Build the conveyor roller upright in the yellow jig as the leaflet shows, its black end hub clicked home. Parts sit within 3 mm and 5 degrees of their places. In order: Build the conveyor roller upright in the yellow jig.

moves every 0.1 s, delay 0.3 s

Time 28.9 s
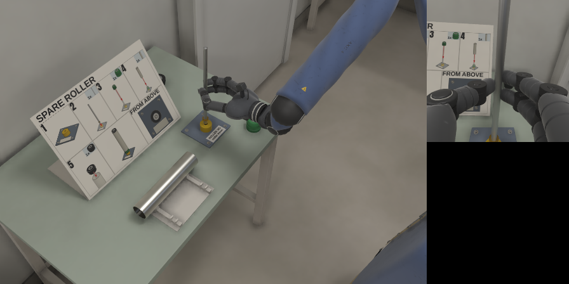C551 R498743502423514563563501577005t500486676i515513678m485514678e616637491

R500500498
R500502498
R500503498
R500503499
R500504498
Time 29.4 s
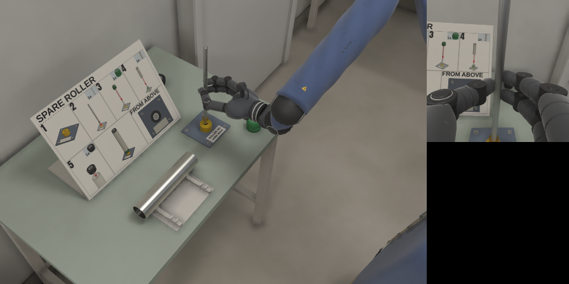C551 R498743502423514563563501577005t500486676i515513678m485514678e616637491

R500504498
hold
hold
hold
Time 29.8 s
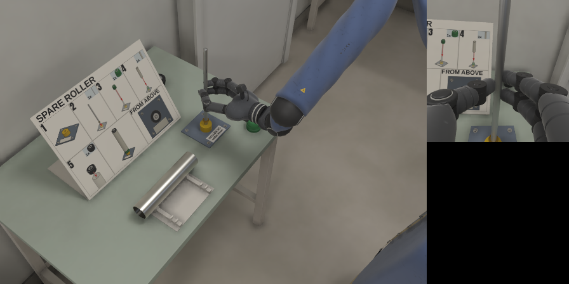C551 R498745502423514563563501577005t500486676i515513678m485514678e615639491

hold
R500503498
R500507498
R500509498
R500507499t500521489i500483492m500483492
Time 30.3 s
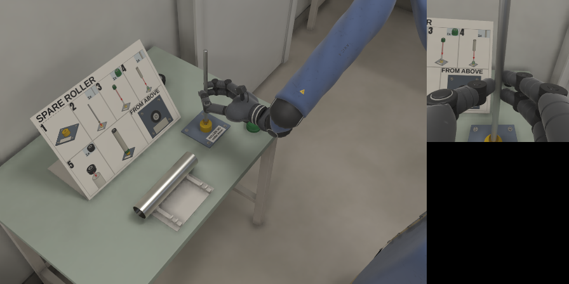C551 R498746502423514563563501577005t500486676i515513678m485514678e614639492

Rt500507497i500494498m500494498
R500501498t500499500i500501500m500501500
Rt500498500i500502500m500502500
Rt500497500i500503500m500503500
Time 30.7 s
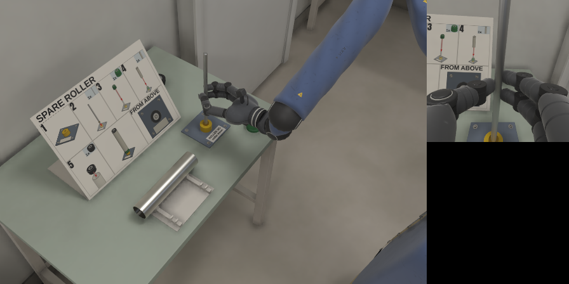C551 R498749502423514563563501577005t500486676i515513678m485514678e613642493

Rt500497500i500504500m500504500
Rt500492500i500509500m500508500
Ri500507500
hold
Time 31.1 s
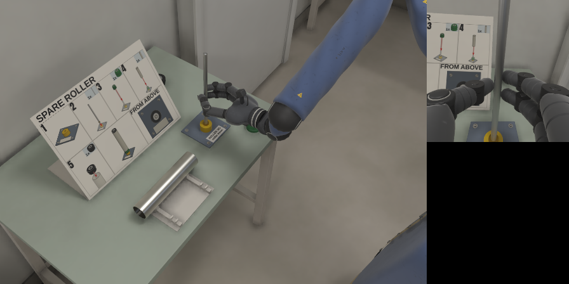C551 R498749502423514563563501577011t500482676i515516678m485516678e612642493

Ri500502500m500502500
R500499498
hold
hold
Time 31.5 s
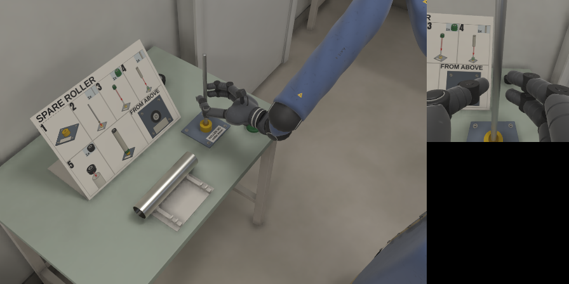C551 R498749502423514563563501577026t500475676i515523678m485523678e612642493

hold
hold
hold
hold
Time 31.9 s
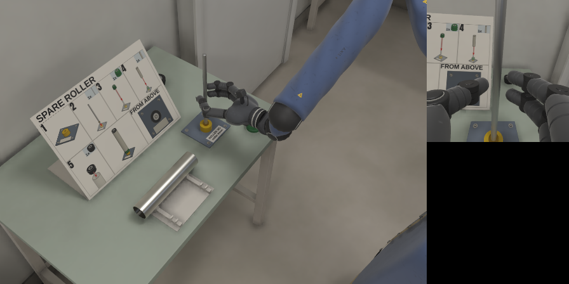C551 R498749502423514563563501577026t500475676i515523678m485524678e612642493

R511496489t500491501i500509500m500509500
R522494481t500483501i500518500m500518500e500504503
R530494479497501497500t500482500i500519500m500519500e505498501
R534495482494502494500m500513500
R537497489491504490500
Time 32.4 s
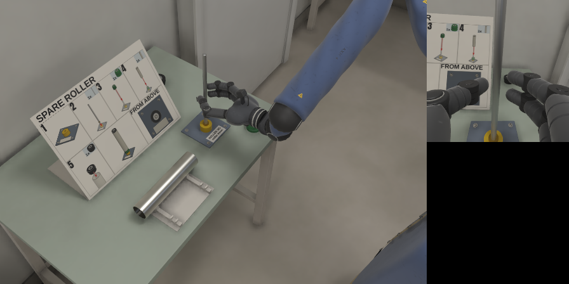C551 R500749501423514562563501578029t500473676i515525678m485525678e613643493

R537501495488504487500t500498500
R535505500487504485500
R535509502486504485500
R533512504486504485500
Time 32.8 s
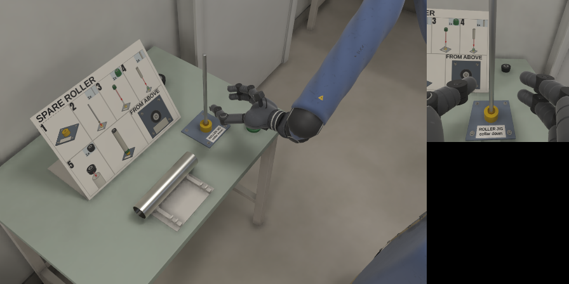C551 R514748494426525562565502576064t500456676i515543678m485543678e619638494

R531515506486504485500e543501521
R527520509486504485500
R523524510486504485500
R514528510490503489500
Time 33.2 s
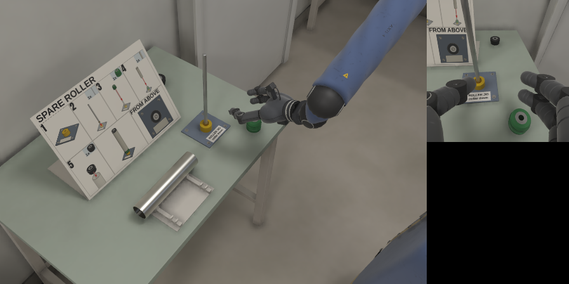C551 R529752495437550560570502572066t500455676i515543678m485543678e638635502

R505528509494502493500
R500519505
hold
hold
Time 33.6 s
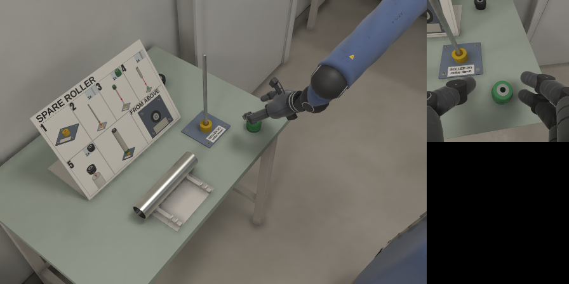C551 R538763500452570552574501568066t500455676i515543678m485543678e648639509

hold
R498509502e497507504
R497520504e493514507
R497523504
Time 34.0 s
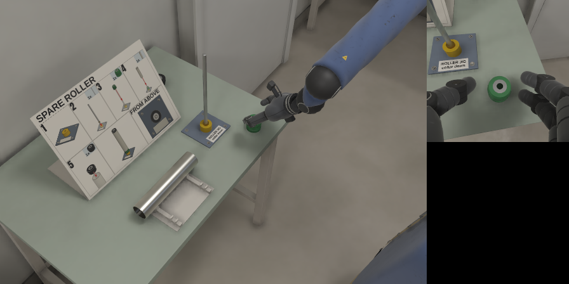C551 R539768501454573551574500567066t500455676i515543678m485543678e647642511

R498520502500500500500t500503500i500497500m500497500
R498519501t500504500
R498517500t500503500
R499511499t500505499i500496499m500496499
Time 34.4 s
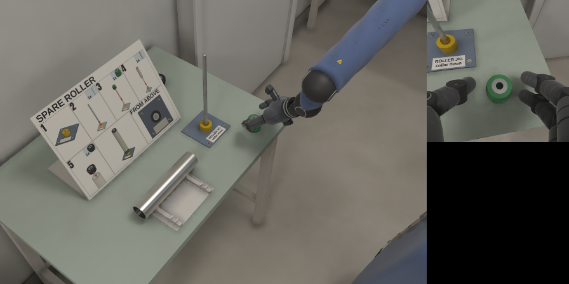C551 R538774503454573551574500567066t500455676i515543678m485543678e645646513

Rt500501500i500499500m500499500
Rt500499500
Rt500503500i500497500m500497500
Rt500511500i500488500m500488500
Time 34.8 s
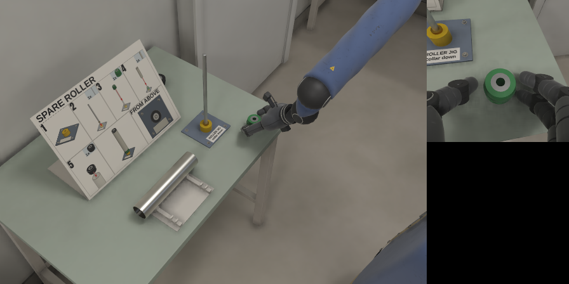C551 R537782504454573551574500567059t500459676i515540678m485540678e641651515

R499499500
Rt500511500i500488500m500488500
Rt500501499i500501499m500500499
Rt500507497i500498498m500496498
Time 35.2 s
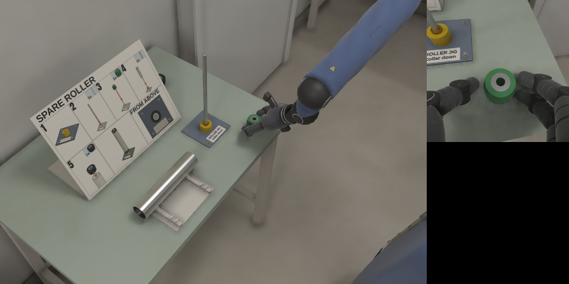C551 R537782504454573551574500567051t500463676i515537678m485536678e641651515

Rt500512495i500494497m500492497
Rt500513496i500492498m500490497
Rt500513497i500490498m500488498
Rm500488497
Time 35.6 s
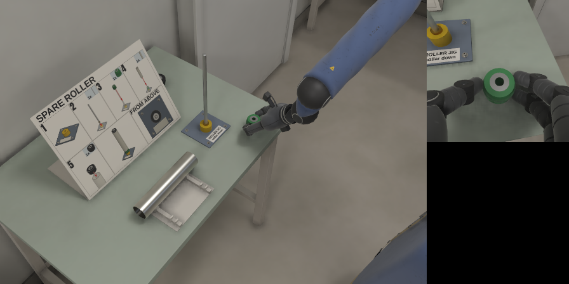C551 R537782504454573551574500567042t500467676i515532677m485533678e642652515

Ri500490498
hold
hold
hold
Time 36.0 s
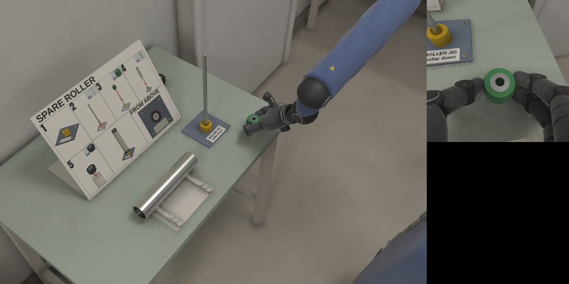C551 R537782504454573551574500567041t500468676i515531677m485532678e642652515

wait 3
R500483499
R499467500e515480494
R498453503e523473491
R496447506e527474491
R493444511e530476492
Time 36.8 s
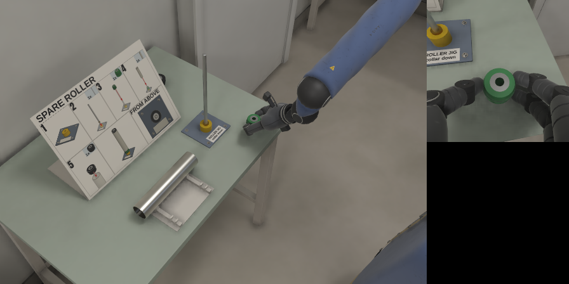C551 R537780504454573551574500567041t500468676i515531677m485532678e643650515

R491443514e528478493
R489445515499500499500e524481493
R486445516e521483492
R484446516e516485491
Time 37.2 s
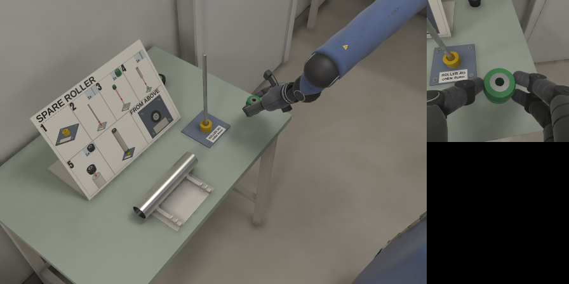C551 R536759507454573551574500567041t500468676i515531677m485532678e653638511

R482445516500499500500e511486491
R480446515e506486490
R477448513
R473449510
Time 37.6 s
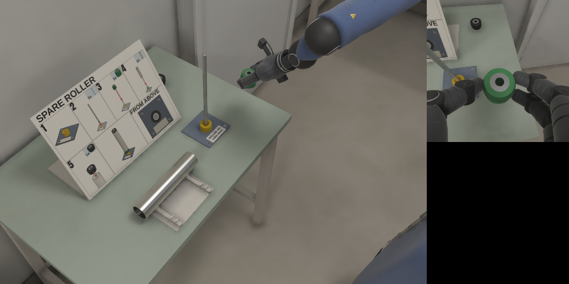C551 R530737514455574550574500567041t500468676i515531677m485532678e661630506

R469450507500500500500
R464456500
R459461493e467489479
R455471482e460491476
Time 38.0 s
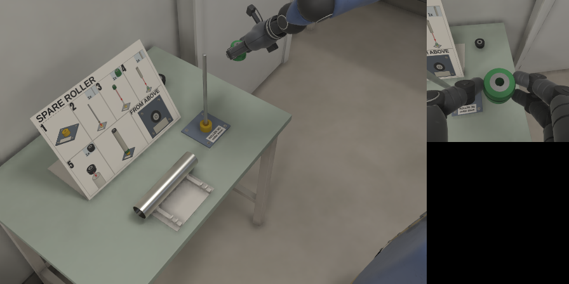C551 R521715520455575549574500567041t500468676i515531677m485532678e662624501

R454480474e457495477
R461490472e461499481
R471496476
R485498485
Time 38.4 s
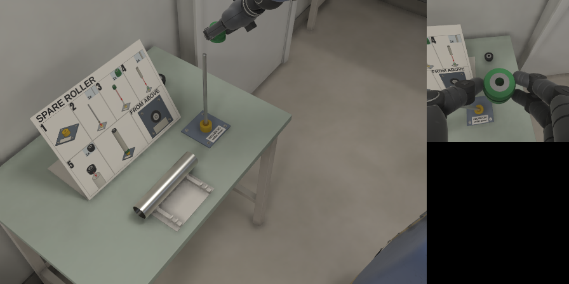C551 R504699517455575549574500567041t500468676i515531677m485532678e649619492

hold
hold
hold
R499499498
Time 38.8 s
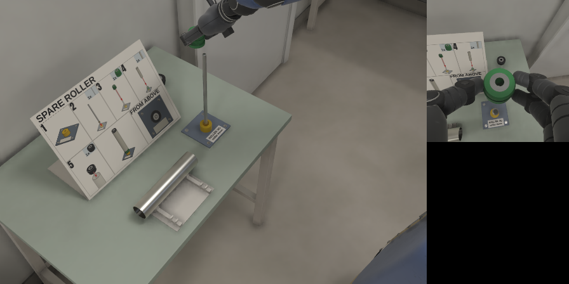C551 R492697508455575549574500567041t500468676i515531677m485532678e636618485

hold
R499499498
R499499498
hold
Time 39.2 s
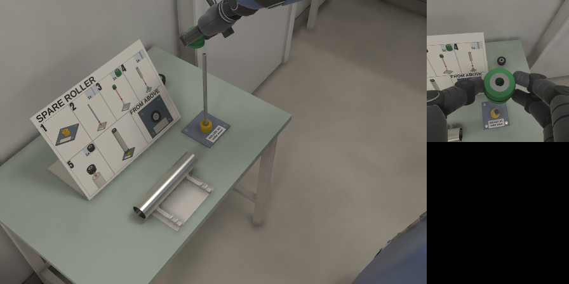C551 R492697508455575549574501567041t500468676i515531677m485532678e636618485

hold
R506500491
R513500484
R515500482
R512501485
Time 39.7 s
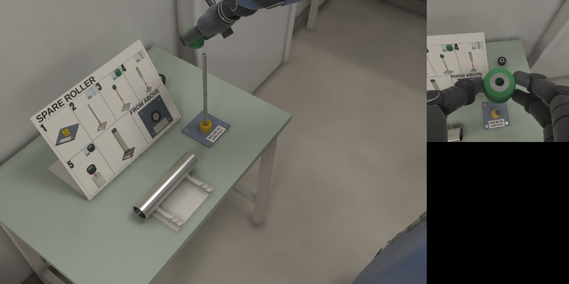C551 R492697508455575549574501567041t500468676i515531677m485532678e636619485

R507504491
R502505495
R500506498499500499500
R500506498
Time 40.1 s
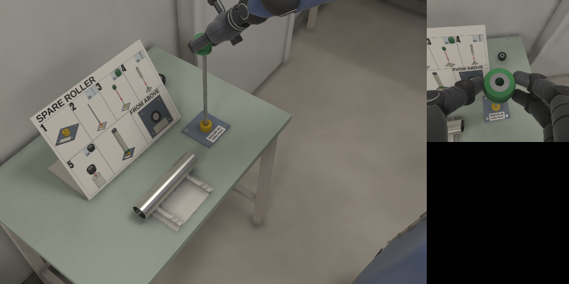C551 R497698502454574549574501568041t500468676i515531677m485532678e640617485

R500507498
R500506498
hold
R500500499
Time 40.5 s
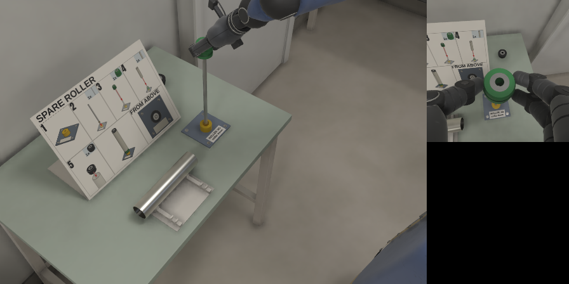C551 R498701501455575548574501567041t500468676i515531677m485532678e639618486

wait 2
R499499498
hold
R499507498
R500521498e494508506
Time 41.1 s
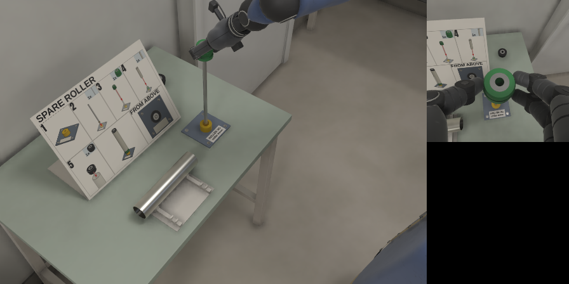C551 R498703501455575548574501567041t500468676i515531677m485532678e639618487

R500537499e491513510
R500546499
R500550498
R500552498
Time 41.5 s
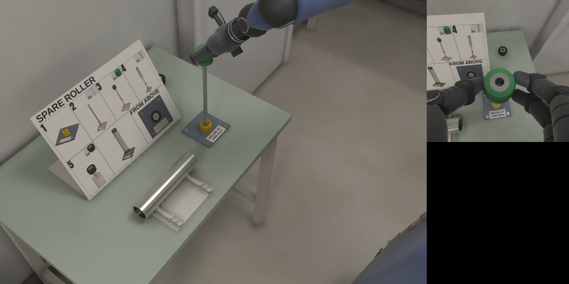C551 R498709501455575548574501567041t500468676i515531677m485532678e638620488

R500551498
R500552498e483524512
R500553498
R500553498
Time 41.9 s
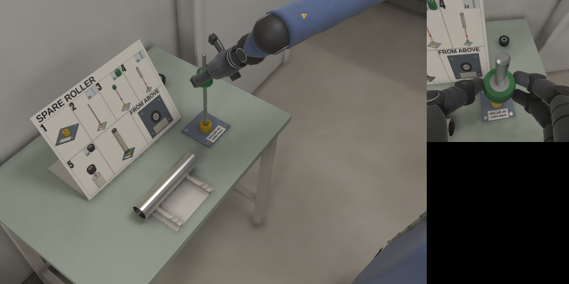C551 R497731501455575548574501567041t500468676i515531677m485532678e632628493

R501552499
R500550499
R500543498e483524507
R500534497
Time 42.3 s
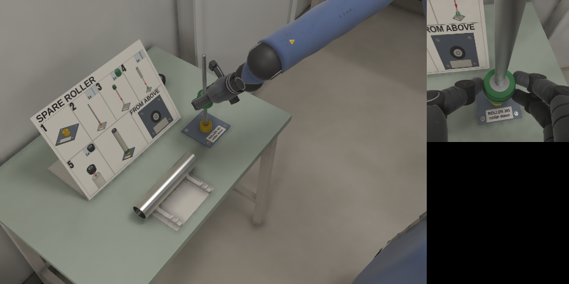C551 R497753501455575548574500568041t500468676i515531677m485532678e625638498

R500523498
R500517498
R500510499t500507498i500496499m500494499
Rt500499500i500499500m500499500
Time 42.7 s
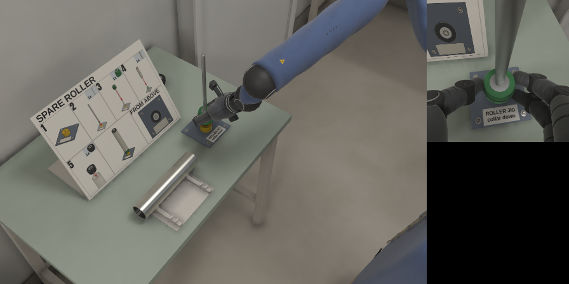C551 R497771501455575549574500568041t500468676i515531677m485532678e618648501

Rt500498500i500501500m500501500
Rt500497500i500503500m500503500
Rt500497500i500504500m500504500
Rt500493500i500507500m500507500
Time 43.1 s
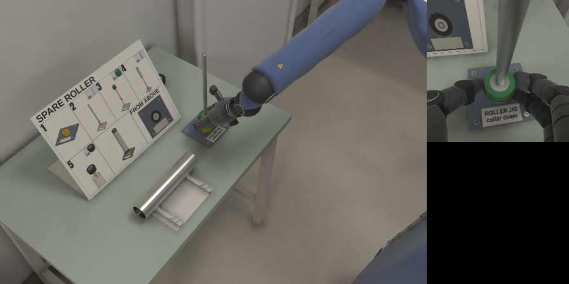C551 R497774502455575549574501568042t500468676i515531677m485532678e617651502

hold
Rt500495500i500505500m500504500
hold
R501498500
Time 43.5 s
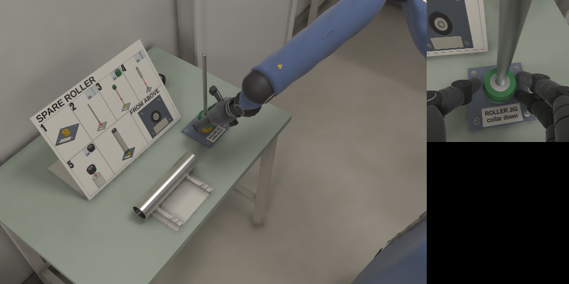C551 R497775501455575548574501568053t500462676i515537678m485538678e617651502

hold
hold
hold
R506489492t500493500i500506500m500506500
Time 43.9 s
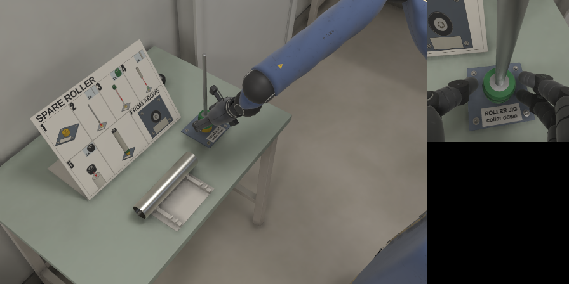C551 R498774502455575548574501568059t500459676i515540678m485540678e617651502

R512478485
R516471481
R514471480499501500500
R508475479494503502500
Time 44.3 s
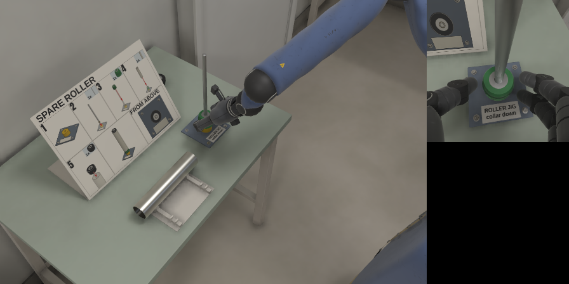C551 R499772500455575548574501568064t500456676i515542678m485543678e618650502

R502478478489506504500
R498482480485508505500e515500509
R496486481483508505500
R494488482482509505500
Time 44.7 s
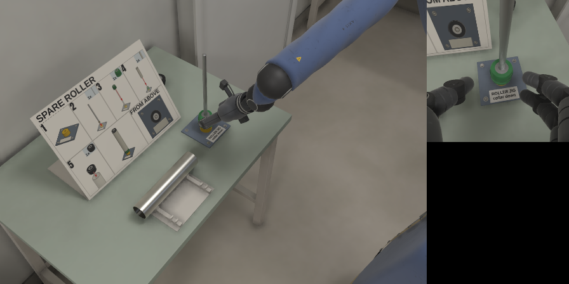C551 R504761492454576545575506565071t500452676i515546677m485546678e624642500

R493490483483509504500
R492491483483509503500
R491491482482509503500
R491492483482510503500
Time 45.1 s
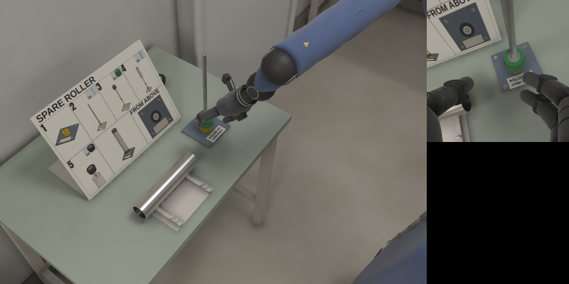C551 R503756484453582532582526551071t500452676i515546677m485546678e630643505

R491492484483510502500
R490493483483509501500
R489494483483510501500
R489495483483510500500
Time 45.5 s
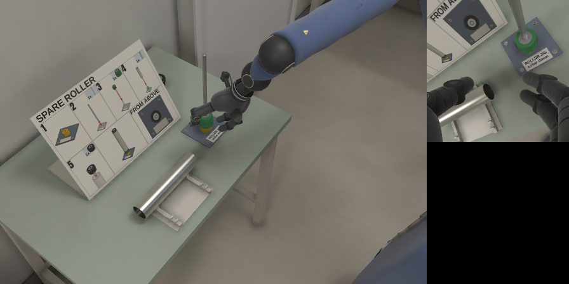C551 R499753476453587517586540530071t500452676i515546677m485546678e632649509

R489496483483510499500
R488497483482510499500e495520508
R487498483483510498500e494521508
R487499484483510498500e492523507
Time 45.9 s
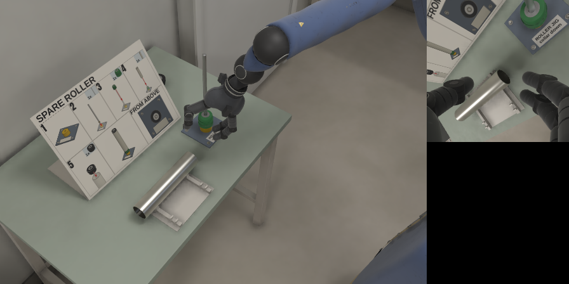C551 R495751469455589502589545507071t500452676i515546677m485546678e631656513

R486500484483510497500e491526508
R486501485483510496500
R486502485484510496500
R486505486484510495500
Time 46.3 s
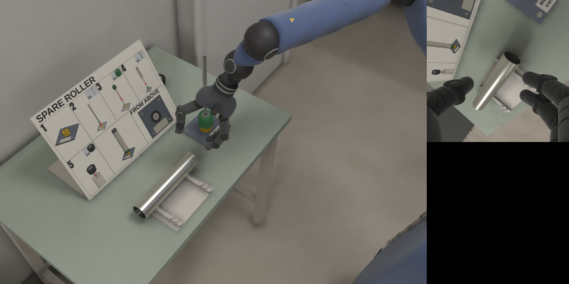C551 R490751462456589486589541482071t500452676i515546677m485546678e628663516

R485505486484509495500
R485507487483509494500
R485509488484510493500
R484513489484510492500
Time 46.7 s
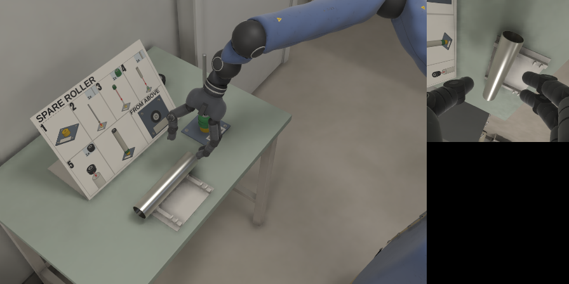C551 R484752456460587472587528460071t500452676i515546677m485546678e623674518

R484516488485508493500
R485522488490506495500
R488526488495503497500
R493517491498501499500
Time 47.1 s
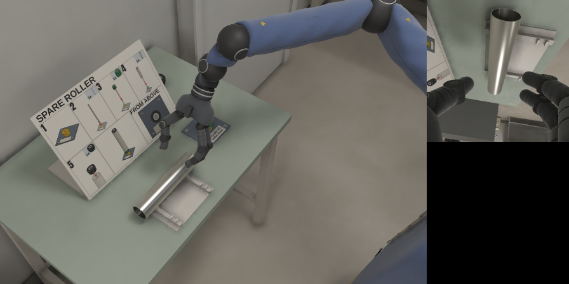C551 R478757451464583457583507444071t500452676i515546677m485546678e616686518

R498506497
hold
R500499499
hold
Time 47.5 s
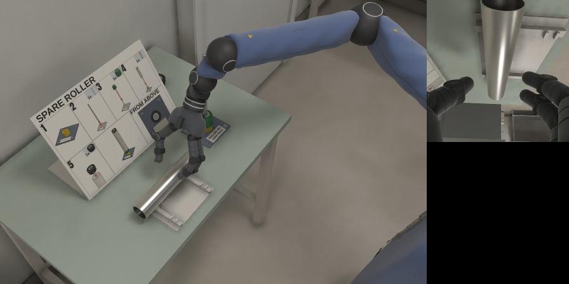C551 R473765447465581452580499441071t500452676i515546677m485546678e611696517

hold
R499500499
hold
R499500498
hold
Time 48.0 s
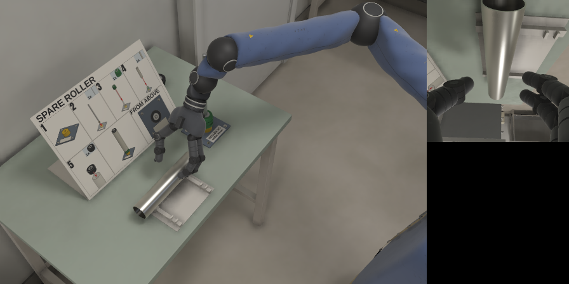C551 R473765447465581452580500441071t500452676i515546677m485546678e611696517

hold
R500499499
R499505497
R497515493
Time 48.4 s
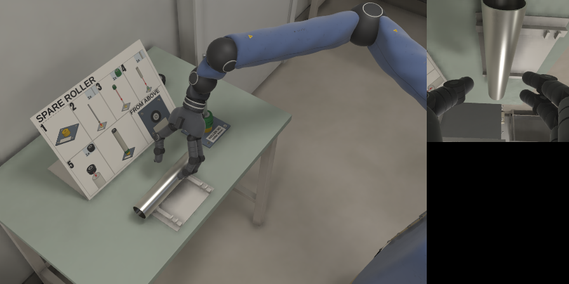C551 R473765447465581452580500441071t500452676i515546677m485546678e611696517

R495522491
R494522491
R494519491t500503500i500498500m500498500e492510496
R495519491t500511499i500492500m500492499
R496515493t500504500i500497500m500497500
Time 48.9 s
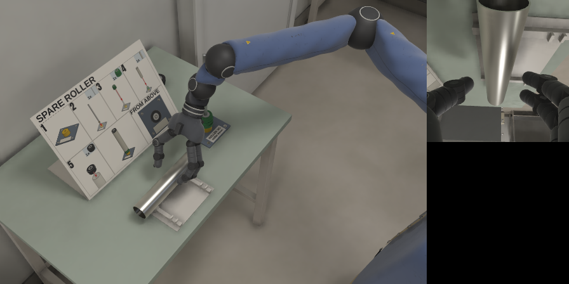C551 R472771445465581452581500441071t500452676i515546677m485546678e609700516

R498507496t500513498i500490499m500489499
R499500498t500497501i500502501m500502501
Rt500496501
Rt500504502i500494501m500495501
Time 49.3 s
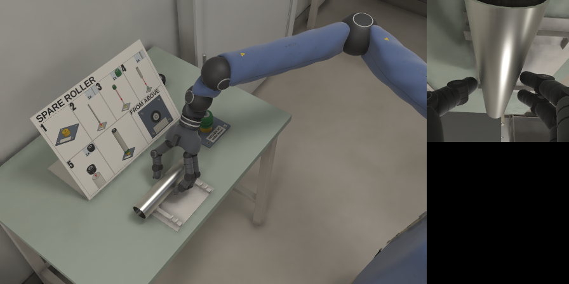C551 R470779442465581452581500441060t500459676i515541678m485541677e606704515

Rt500511500i500488500m500488500
Rt500512500i500487500
Rt500504499i500496499m500496499
Rt500514496i500491497m500490497
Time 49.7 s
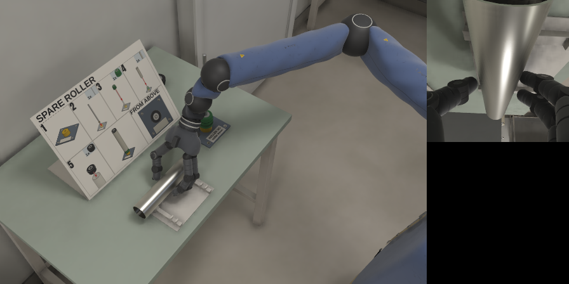C551 R470779442465581452580500441060t500458677i515541678m485541678e606704515

Rt500526490i500483494m500481494
Rt500531488i500478493m500477493
Ri500479493
Rt500531488i500477492m500475492
Ri500477493
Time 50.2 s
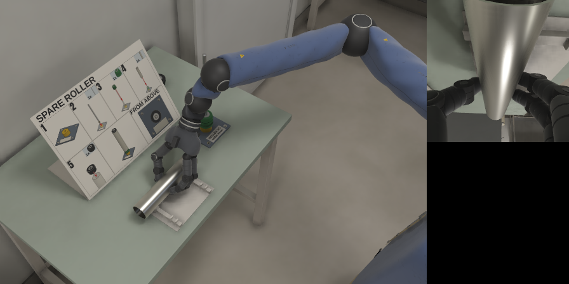C551 R470779442465581452580500441042t500467676i515531678m485532678e606704515

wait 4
R501497499
hold
hold
hold
R500483500
